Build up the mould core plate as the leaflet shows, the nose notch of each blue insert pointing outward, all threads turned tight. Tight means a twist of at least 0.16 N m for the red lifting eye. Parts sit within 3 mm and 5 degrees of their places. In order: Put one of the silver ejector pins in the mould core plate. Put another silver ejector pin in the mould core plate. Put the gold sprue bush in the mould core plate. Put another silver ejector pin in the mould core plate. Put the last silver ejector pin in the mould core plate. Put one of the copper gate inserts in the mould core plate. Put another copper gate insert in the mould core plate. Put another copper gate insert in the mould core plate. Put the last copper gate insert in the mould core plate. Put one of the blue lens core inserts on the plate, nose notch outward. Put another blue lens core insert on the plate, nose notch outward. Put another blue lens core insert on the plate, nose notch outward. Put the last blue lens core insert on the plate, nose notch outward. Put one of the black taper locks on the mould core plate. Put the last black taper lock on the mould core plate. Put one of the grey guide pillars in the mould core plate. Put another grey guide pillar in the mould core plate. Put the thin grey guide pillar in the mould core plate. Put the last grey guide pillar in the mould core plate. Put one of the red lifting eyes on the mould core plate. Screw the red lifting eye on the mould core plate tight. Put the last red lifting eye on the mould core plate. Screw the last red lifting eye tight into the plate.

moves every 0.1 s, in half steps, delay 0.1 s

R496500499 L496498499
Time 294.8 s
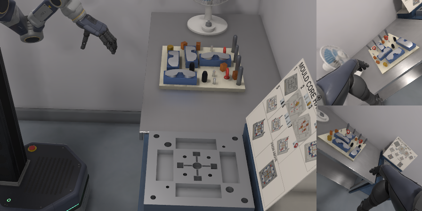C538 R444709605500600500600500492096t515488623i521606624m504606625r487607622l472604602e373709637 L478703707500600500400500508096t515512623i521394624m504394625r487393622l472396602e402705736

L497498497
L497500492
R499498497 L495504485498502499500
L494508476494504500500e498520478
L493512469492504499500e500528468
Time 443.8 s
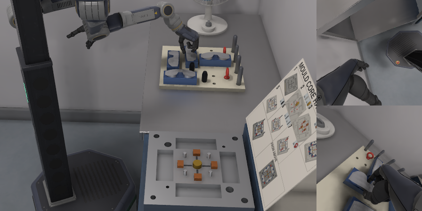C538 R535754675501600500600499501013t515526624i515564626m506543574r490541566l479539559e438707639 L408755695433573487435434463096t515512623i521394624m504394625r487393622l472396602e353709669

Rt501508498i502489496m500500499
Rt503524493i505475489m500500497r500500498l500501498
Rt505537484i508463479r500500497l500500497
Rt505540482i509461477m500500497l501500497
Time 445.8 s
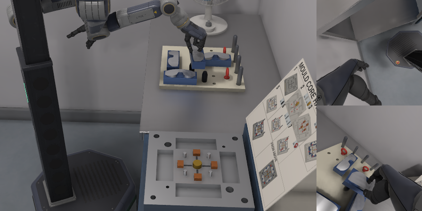C538 R539732638502600500600498501009t515529624i516560625m507545563r490542556l478542551e439706639 L408755695433573487435434463096t515512623i521394624m504394625r487393622l472396602e353709669

R511494392e533518487
R509494392499502497500e539516483
R509496392e545518479
R511496392e556516479
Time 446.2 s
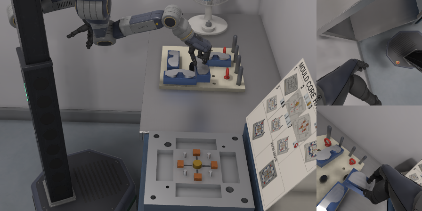C538 R542732614503600500600497499009t515529624i516560625m507545563r490542556l478542551e446711635 L408755695433573487435434463096t515512623i521394624m504394625r487393622l472396602e353709669

R511496392501500498500e560512479
R510496394e562510475
R508496393500502496500e566506470
R508496393e569504467
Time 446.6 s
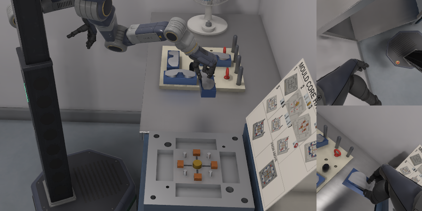C538 R545732590504600500600496499009t515529624i516560625m507545563r490542556l478542551e459714630 L409755695433573487435434463096t515512623i521394624m504394625r487393622l472396602e353709669

R510496394e576500462
R510496394e578494456
R510496394501502498500e576492451
R510496394500502496500e573488443
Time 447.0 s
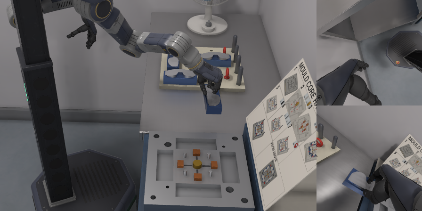C538 R548733566505600500600495499009t515529624i516560625m507545563r490542556l478542551e476714621 L409755695433573487435434463096t515512623i521394624m504394625r487393622l472396602e353709669

R508496393e570484438
R508494393e566480432
R509494396e561478428
R508496395500502496500e554476425
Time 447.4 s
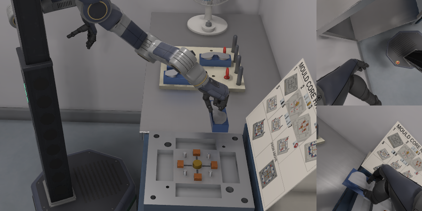C538 R551734543506600500600494498009t515529624i516560625m507545563r490542556l478542551e492710607 L409755695433573487435434463096t515512623i521394624m504394625r487393622l472396602e353709669

R508498395e547474420
R509498396e540472417
R509502402499502497500e528472419
R507506412e519476426
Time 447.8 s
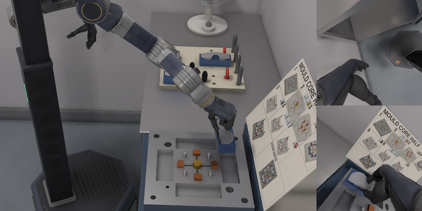C538 R554735519507600500600493498009t515529624i516560625m507545563r490542556l478542551e503705589 L409755695433573487435434463096t515512623i521394624m504394625r487393622l472396602e353709669

R506510427e511480435
R504512441500500496500e506484447
R503512456
R501514470499502497500
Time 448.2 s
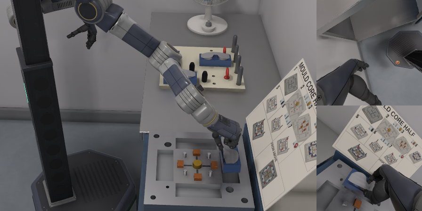C538 R556739503508600500600492497009t514529624i516560625m507545563r490542556l478542551e505700574 L409755695433573487435434462096t515512623i521394624m504394625r487393622l472396602e353709669

R499508487
hold
R497492501
R497492501
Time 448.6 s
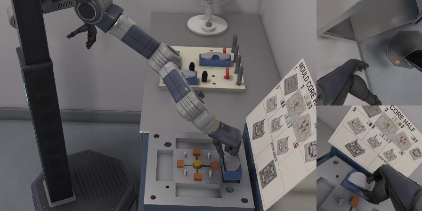C538 R557742500509600500600491497009t514529624i516560625m507545563r490542556l478542551e505700570 L409755695433573487435434462096t515512623i521394624m504394625r487393622l472396602e353709669

hold
hold
hold
R497492503t506539481r500501500
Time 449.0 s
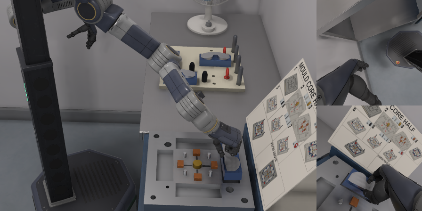C538 R557742500509600500600491497009t514529624i516560625m507545563r490542556l478542551e505700570 L409755695433573487435434462096t515512623i521394624m504394625r487393622l472396602e353709669

hold
hold
hold
hold
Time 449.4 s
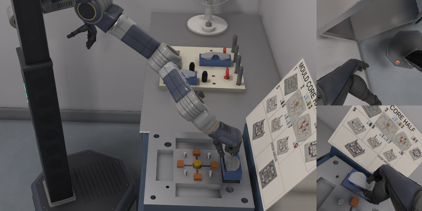C538 R557742500509600500600491497008t515529624i516560626m507545563r490543556l478542551e505700570 L409755695433573487435434463096t515512623i521394624m504394625r487393622l472396602e353709669

hold
R496490505
hold
hold
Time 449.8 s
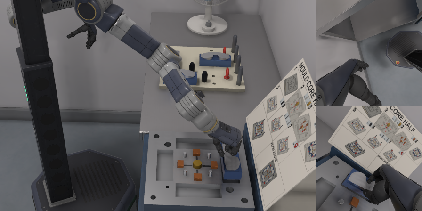C538 R557742500509600500600491497008t515529624i516560626m507545563r490543556l478542551e505700570 L409755695433573487435434462096t515512623i521394624m504394625r487393622l472396602e353709669

R495492502
hold
hold
hold
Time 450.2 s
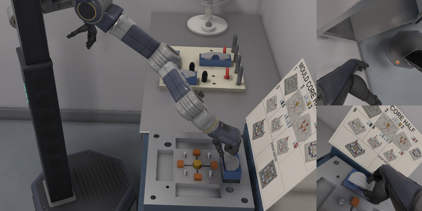C538 R556742500509600500600491497008t515529624i516560626m507545563r490543556l478542551e505700570 L409755695433573487435434462096t515512623i521394624m504394625r487393622l472396602e353709669

hold
hold
R497492501501500498500
R496496499500500494500
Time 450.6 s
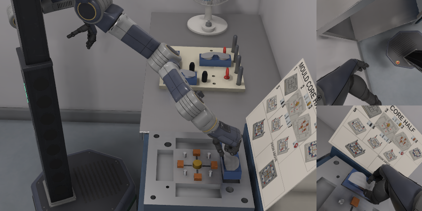C538 R556742500509600500600491497008t515529624i516560626m507545563r490543556l478542551e505700570 L409755695433573487435434463096t515512623i521394624m504394625r487393622l472396602e353709669

R497498497500502489500
R495500496500502489500
R497500497499502491500
R496502499
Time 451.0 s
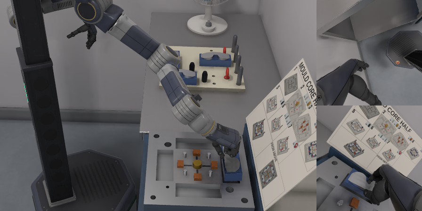C538 R557743499515599500599485496008t515529624i516560626m507545563r490543556l478542551e504701570 L409755695433573487435434462096t515512623i521394624m504394625r487393622l472396602e353709669

R497502503
R495500502
R495500502
R490496503501500498500
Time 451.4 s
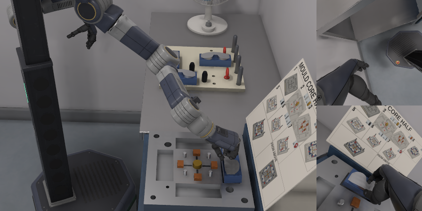C538 R557745499516599500599484495008t515529624i516560626m507545563r490543556l478542551e503702570 L409755695433573487435434463096t515512623i521394624m504394625r487393622l472396602e353709669

R488494504
R493494508500500500500
R497494512
R499494513501500503500
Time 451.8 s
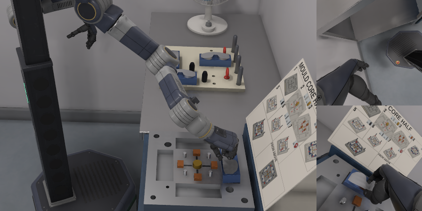C538 R556746500516599500599484495008t515529624i516560626m507545563r490543556l478542551e503702571 L409755695433573487435434462096t515512623i521394624m504394625r487393622l472396602e353709669

R500494511502500505500
R500494506501500507500
R502498501501500507500
R503500499503500508500
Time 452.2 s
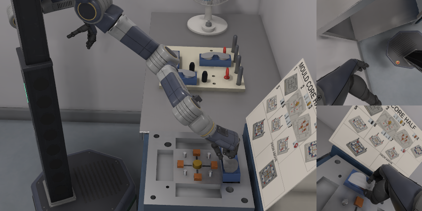C538 R556746501511599501599489495008t514529624i515560626m507545563r490543556l478542551e503702572 L409755695433573487435434462096t515512623i521394624m504394625r487393622l472396602e353709669

R501500498504500506500
R501500498503500503500
R499500497501500503500
R498502499
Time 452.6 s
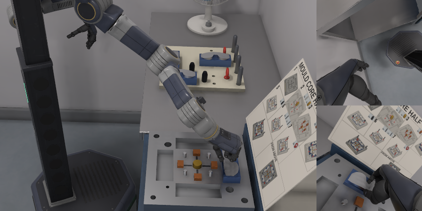C538 R557748500507600504600494494008t514529624i515560626m507545563r490543556l478542551e504701569 L409755695433573487435434463096t515512623i521394624m504394625r487393622l472396602e353709669

R497502501
R497504501
R497502501
hold
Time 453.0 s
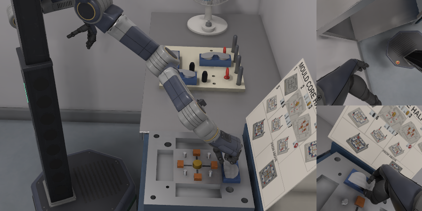C538 R557751500506600504600494495008t515529624i516560626m507545563r490543556l478542551e503701568 L409755695433573487435434462096t515512623i521394624m504394625r487393622l472396602e353709669

hold
R497500501t504527490i505473488
Rt501507498i501493498
Rt500499500i500501500
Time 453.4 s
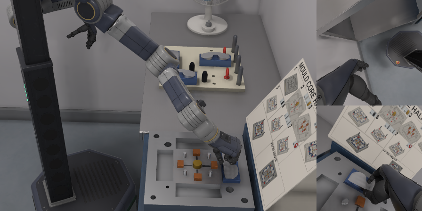C538 R557751500507600504600494494009t515529624i516560626m507545563r490543556l478542551e503701568 L408755695433573487435434463096t515512623i521394624m504394625r487393622l472396602e353709669

R497498501t500498500i500502500
R497496501t500497500i499503500
R497494501t500496500i499506500m500500501r500500501l500500501
R497482501t500492500i499510499m500498504r500499502l500499504e507490503
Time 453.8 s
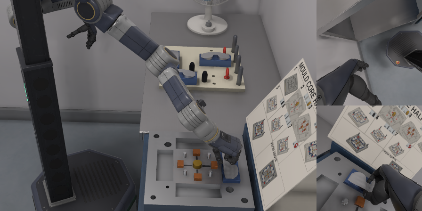C538 R557751500507600504600494494014t515525624i515563626m507545563r490543556l478542551e503701568 L408755695433573487435434463096t515512623i521394624m504394625r487393622l472396602e353709669

R496468505499500502500t500495500i500508499m500499507r500498506l500499503
R494460526t500499500m500500505r500499504l501498505
R492460551i500501500m500500506l500500503
R489468575m499500505r500500502l500500503
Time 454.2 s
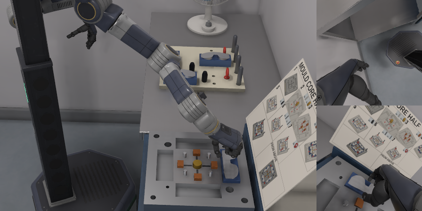C538 R557744504506600503600494494023t514520624i515572625m507544569r490541561l478540555e505700571 L409755695433573487435434462096t515512623i521394624m504394625r487393622l472396602e353709669

R486478594l500500502e488524584
R484488604499500502500r500500502e479526591
R483492605m500500501r500500502l501500501e467528588
R482496605r500500502l501500501e458530584
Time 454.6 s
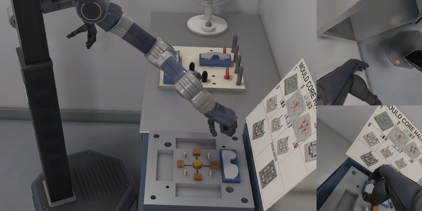C538 R554740524506600502600495494021t515521624i515572625m506543574r490541563l478540558e502705589 L408755695433573487435434463096t515512623i521394624m504394625r487393622l472396602e353709669

R482500605r500500502e449528579
R480502604501498503500e440526575
R480500604r500499501l500499501e433522570
R480500604499500502500r500499501e428518566
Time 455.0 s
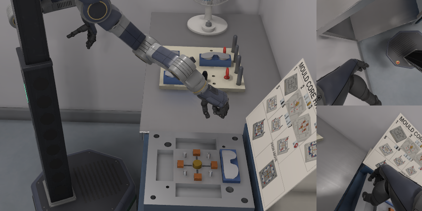C538 R550740548505600502600495495021t515521624i515572625m506543574r490541565l479540559e490712607 L408755695433573487435434463096t515512623i521394624m504394625r487393622l472396602e353709669

R481500602e424516560
R478500603501500503500e421512552
R478500603e420506550
R478502603e419498545
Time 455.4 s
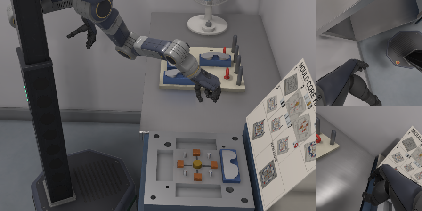C538 R545740571504600502600496494021t515521624i515572625m506543574r490540566l478539560e472716621 L408755695433573487435434463096t515512623i521394624m504394625r487393622l472396602e353709669

R476502602499498502500e418492543
R476500602
R475500604499500502500
R473500604
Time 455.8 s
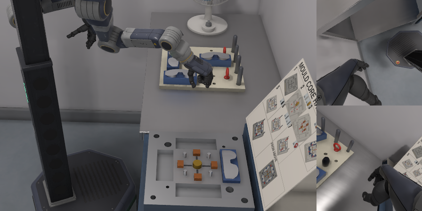C538 R541740591503600501600497495021t515521624i515572625m506543574r490540566l478539560e453715630 L408755695433573487435434463096t515512623i521394624m504394625r487393622l472396602e353709669

R472500603
R472500601501500503500e438466531
R472500601e443462529
R472500601499498502500
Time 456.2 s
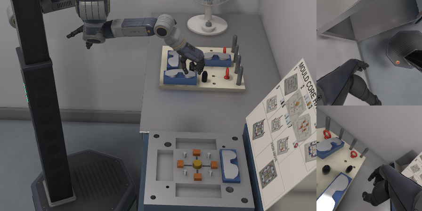C538 R534741617502600501600498494021t515521624i515572625m506543574r490540566l478539560e437709637 L408755695433573487435434463096t515512623i521394624m504394625r487393622l472396602e353709669

R472502601
R471502598499500502500
R469504598
R469508598
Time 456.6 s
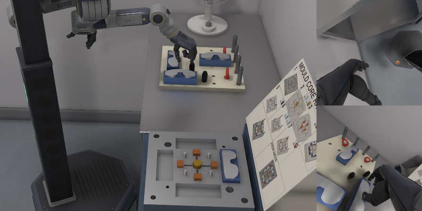C538 R528741639501600500600499495021t515521624i515572625m506543574r490540566l478539560e425702640 L408755695433573487435434463096t515512623i521394624m504394625r487393622l472396602e353709669

R469512593499500502500e474476507
R473516582e483482506
R477518568e490492503
R484520545e494500498
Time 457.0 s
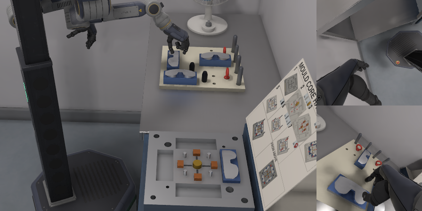C538 R521745659500600499600500495021t515521624i515572625m506543574r490540566l478539560e420697641 L408755695433573487435434463096t515512623i521394624m504394625r487393622l472396602e353709669

R490520526e499504497
R496514509
hold
hold
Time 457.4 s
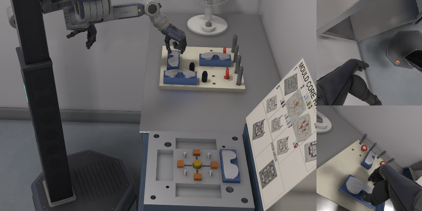C538 R520748665500600499600500495021t515521624i515572625m506543574r490540566l478539560e419697641 L408755695433573487435434463096t515512623i521394624m504394625r487393622l472396602e353709669

hold
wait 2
R500500494
R500502494
hold
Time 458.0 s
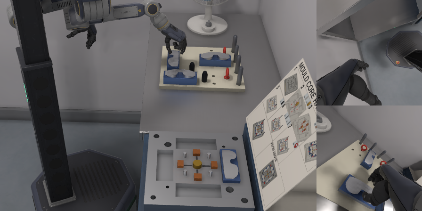C538 R520748664500600500600500495021t515521624i515572625m506543574r490540566l478539560e419698641 L408755695433573487435434463096t515512623i521394624m504394625r487393622l472396602e353709669

hold
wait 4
R499504497
R499512497
R499518497
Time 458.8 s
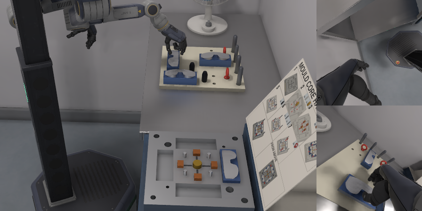C538 R520749664500600500600500495021t515521624i515572625m506543574r490540566l478539560e419698640 L408755695433573487435434463096t515512623i521394624m504394625r487393622l472396602e353709669

R499520497
R499518497
R499514497
hold
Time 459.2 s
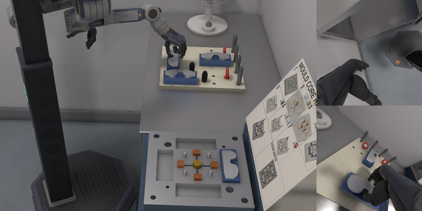C538 R520753664500600500600500495021t515521624i515572625m506543574r490540566l478539560e419700639 L408755695433573487435434463096t515512623i521394624m504394625r487393622l472396602e353709669

hold
hold
R501500498t500504500i500496500
hold
Ri500495500
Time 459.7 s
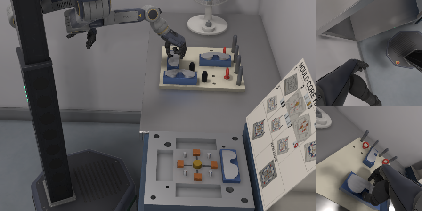C538 R520754664500600500600500495019t515523624i515571625m506543574r490540566l478539560e420700639 L408755695433573487435434463096t515512623i521394624m504394625r487393622l472396602e353709669

R499500497t500503500i500495500
Rt500503500
Rt500503500i500495500
Rt500504500i500495500
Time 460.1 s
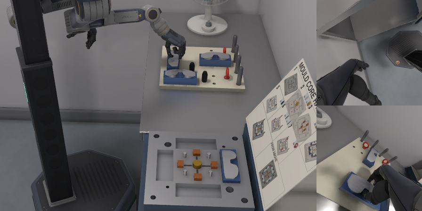C538 R520754664500600500600500495014t515526624i515566625m506543574r490540566l478539560e420700639 L408755695433573487435434463096t515512623i521394624m504394625r487393622l472396602e353709669

Ri500499500
Rt500504500
Rt500504500
hold
Rt500501500i500497500
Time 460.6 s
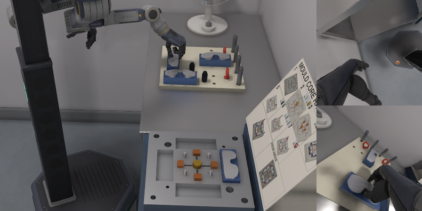C538 R520754664500600500600500495010t515530624i515566626m506543574r490540566l478539560e420700639 L408755695433573487435434463096t515512623i521394624m504394625r487393622l472396602e353709669

Rt502515495i503482494m500500498r500500499l500500499
Rt504529488i506468486m500500497r500500497l501500497
Rt505539480i508461478m500500497
Rt505538481i508462479m500500497r500500497l501501497
Rt505538481m500500497r500500497l501501497
